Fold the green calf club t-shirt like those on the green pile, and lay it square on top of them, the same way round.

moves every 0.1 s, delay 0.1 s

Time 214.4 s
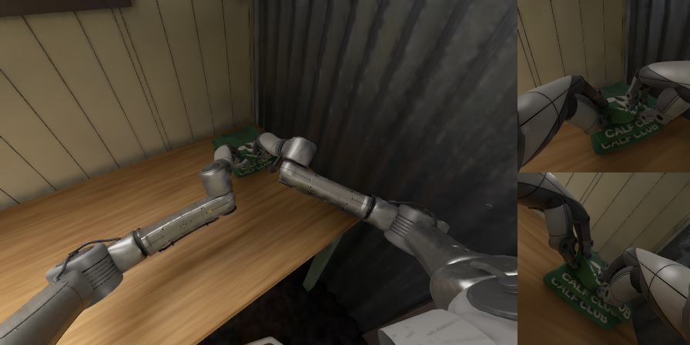C545 R501631404477590538445456571000t518546632i526561636m506563636r489557632e594613313 L484630397541575552544534417003t518454632i526436636m507435636r489442631e412614287 E486545

R500499499t502524488 Lt502476489
Rt502524488 Lt502476489
Rt502524488 Lt502476489
Rt502524488 Lt502476488
Rt502524488 Lt502476488
Rt502524488 Lt502476488
Rt502524488 Lt502476488
Rt502524488 Lt502476489
Rt502524488 Lt502476489
Rt502524489 Lt502476489r500501500
Rt501518492i496486494m500492496r500501499 Lt501482492i497515494m499509496r500499500
Rt500504499i498494498m500497499r500505500 Lt500496498i498507497m499505498r500497500
Rt499493502i499501500m501500500r500507500 Lt499507501i499501499m500502499r500494500
Rt498491502i500502500m500501500r500506500 Lt498508502i499500500m500501500
Rt498491502i500503500 Lt499507502r500495500
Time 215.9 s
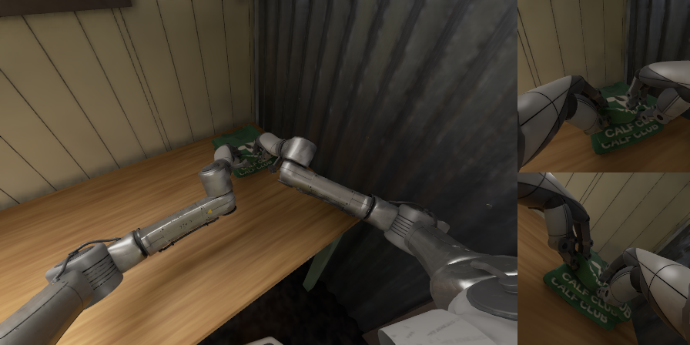C545 R501631404477590538445456571005t517542634i525562636m507563636r489562632e594613313 L484630397541575552544534417007t517459633i525436635m507435635r489438631e412614287 E486545

Rt499494501 Lt499505501r500498500
Rt500498500i500501500
Rt500501500r500501500 Lt500501500i500499500
R499499498499500499500 L500499498499500500500m500499500r500499500
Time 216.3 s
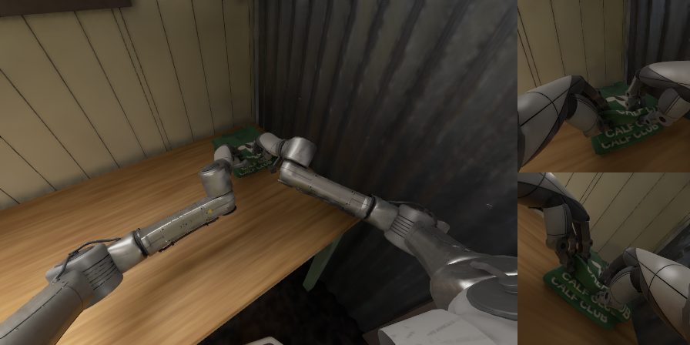C545 R501631404477590538445456571013t516535635i525565636m506564636r489564631e594613313 L484630397541575552544534417014t516466635i525436636m507435636r489435631e412614287 E486545

R500499498498500498500t500500499i500501500m500501500r500501500 Lt500499500
R500499497497501498500t500498500i500502500m500502500r500502500 L501499497499500499500t500501500i500497500m500497500r500497500
R501499497497501498500t500500499i500500499m500501500r500501500 L501499497498500499500t500499500i500499500m500499500r500499500
R501500497497500498500t500497500i500503500m500503500r500503500e501491507 L501499497498500499500t500503500i500496500m500497500r500496500
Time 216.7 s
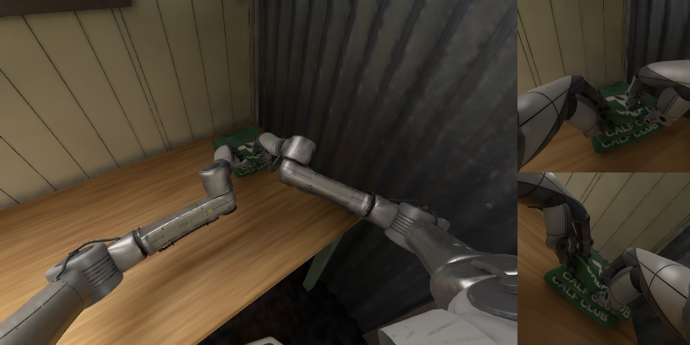C545 R502631403479591535445459573014t516535634i525566636m506566636r489566631e595611314 L484631396541575551544532416016t516466635i525434636m507433636r489433631e412614287 E486545

R501499497497500498500t500499500i500501500m500501500r500501500 L500498497498500499500t500500499i500499500m500500499r500499500
R501499498497500498500t499496500i500504500m500504500r500504500 L500499497498500499500t499504500i500497500m500497500r500497500
R500499497497500498500t500499500i500501500m500501500r500501500 L500499498498500499500t500501500i500500499m500500499r500501500
R500499497497501498500t499496500i500504500m500504500r500504500 L501499498498500499500t499504500i500497500m500496500r500497500
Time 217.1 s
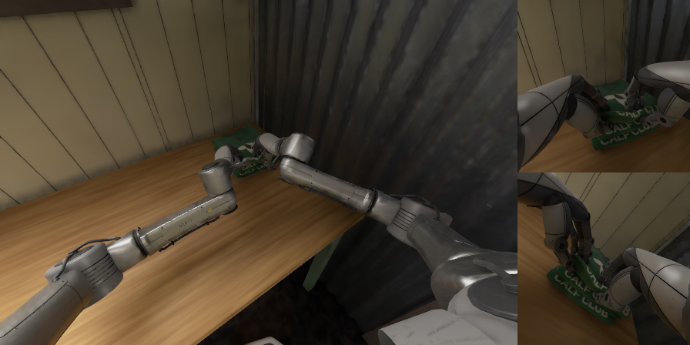C545 R502632403482593532444463574018t516533634i525568635m506568636r489568631e596609316 L484631396542576549545530416019t516467634i525431636m507432635r489431631e412614287 E486545

R500499497497501498500t500499500i500501500m500501500r500501500 L501499497498500499500t500501500i500499500m500499500r500499500
R501500498497500498500t499496500i500504500m500504500r500504500 L501499497498500499500t499504499i500496500m500496500r500495500
R501499498497500498500t500499500i500501500m500501500r500501500 L501499497498500499500t500501500i500499500m500499500r500499500
R501499497497501498500t499496500i500504500m500504500r500504500 L501499497498500499500t499504500i500496500m500496500r500496500
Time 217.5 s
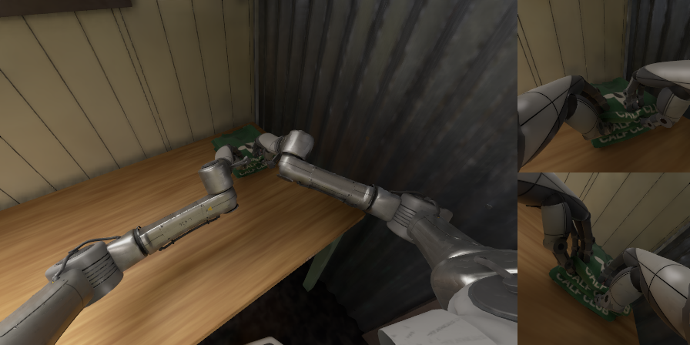C545 R503632402485595528443469576026t515530634i525572635m506572636r489572631e596607318 L485631395543577547545526415027t515471634i525428635m507428635r489427631e413613288 E486545

R500499497497501498500t500499500i500501500m500501500r500501500 Lt500501500i500498500m500498500r500499500e498496503
R500500497497500497500t499496500i500504500m500504500r500504500 L500499497498500499500t499504500i500495500m500495500r500495500
R500500498497500497500t500499500i500501500m500501500r500501500 L500499497498500499500t500501500i500499500m500499500r500499500
R501499498497500498500t499496500i500504500m500504500r500504500 L500499497498500499500t499504500i500496500m500497500r500496500
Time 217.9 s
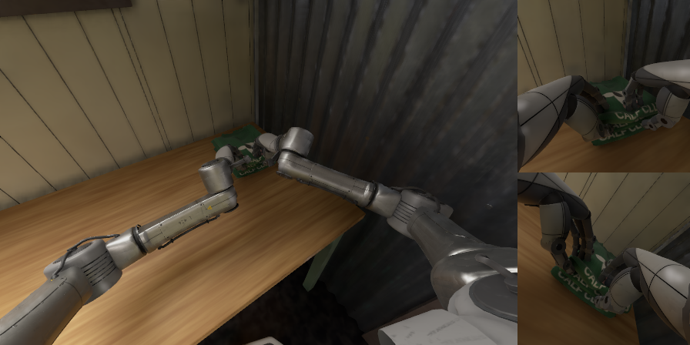C545 R503633401487596524443473578030t515528634i525574635m506574636r489575632e595605319 L485631394544578545546524414032t515473634i525425635m507425635r489424631e412612288 E486545

R501499497497500499500t499494500i500506500m500507499r500506500 L501499498498500499500t499506500i500495500m500495500r500495500
R500499497498500499500t499494500m500507499 Lt499505500
Rm500506499 Li500497500
Rm500501500
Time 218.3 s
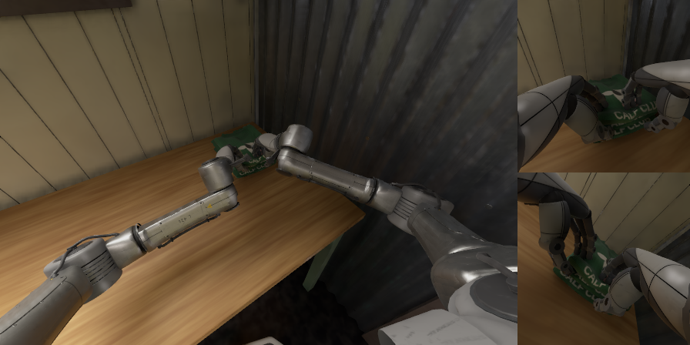C545 R504633400490597520443477579043t514522634i525580635m506581635r489581632e595603320 L486631394545578543546521414043t514479634i525420635m507420635r489419631e412612289 E486545

Rm500499501
Rt500499500i500501500r500501500 L499499498
R499497499500501500500 L499497498500501500500
R499495498501501500500 L498495497t500501500i500499500m500499500
R499492498502502499500 L497491497500502501500
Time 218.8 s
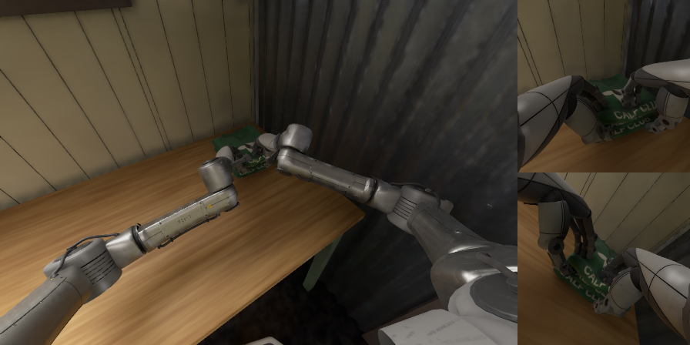C545 R504633400490597520443478579045t514520634i525582635m506582636r489582632e595603320 L486631393545579543545521413045t514479634i525419635m507419635r489418631e412612289 E486545

R499490497502503499500t500499500 L496489495499502501500r500499500
R498487497503503499500 L495486494499503502500
R498485497503504499500 L494485493499504502500t500501500
R498483496503505499500 L492483493499506503500
